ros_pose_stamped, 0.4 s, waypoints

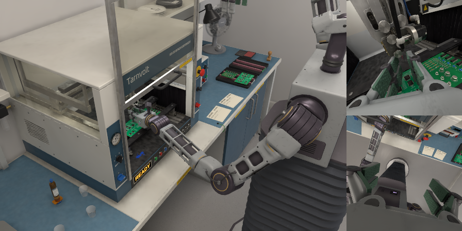R 428 -49 741, 0 0 -100, 0 -100 0, 112. L 832 148 198, 92 -30 -25, -31 -95 0, 22. Camera -57 1144 1117, 45 -68 -58, -84 -54 -1
right_pose: {position: {x: 0.4279, y: -0.0488, z: 0.7407}, orientation: {x: 1.000, y: 0.000, z: -0.001, w: 0.001}}
right_gripper: {position: 0.1119}
left_pose: {position: {x: 0.8318, y: 0.1479, z: 0.1977}, orientation: {x: 0.780, y: -0.122, z: 0.606, w: 0.096}}
left_gripper: {position: 0.0220}

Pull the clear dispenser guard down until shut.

right_pose: {position: {x: 0.4305, y: -0.0414, z: 0.7309}, orientation: {x: 0.999, y: -0.031, z: 0.022, w: -0.002}}
right_gripper: {position: 0.0869}
left_pose: {position: {x: 0.8210, y: 0.1511, z: 0.1973}, orientation: {x: 0.781, y: -0.122, z: 0.606, w: 0.096}}
